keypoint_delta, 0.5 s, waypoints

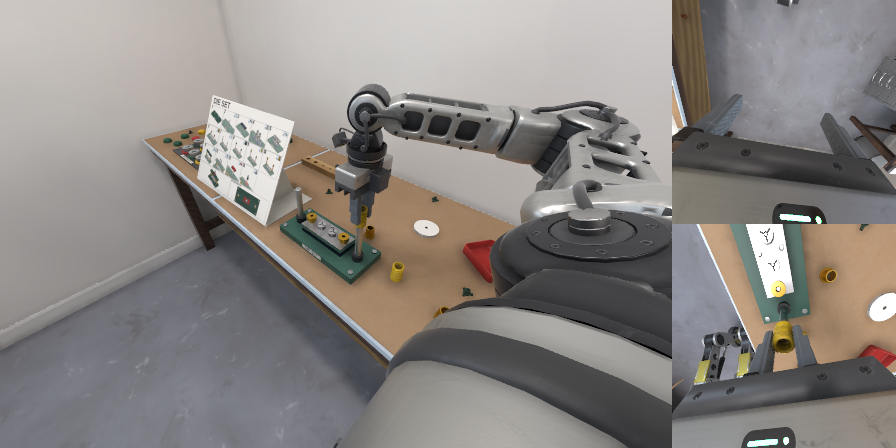R 53 323 414, 0 100 -1, 69 0 72, 26. L -424 121 66, 0 100 0, -70 0 -72, 110. Base. Head -46 40. Camera 1264, 0 64 76, 100 0 0

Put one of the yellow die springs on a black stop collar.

R500535500518500518482500482 L500500500 B500500500 E500500
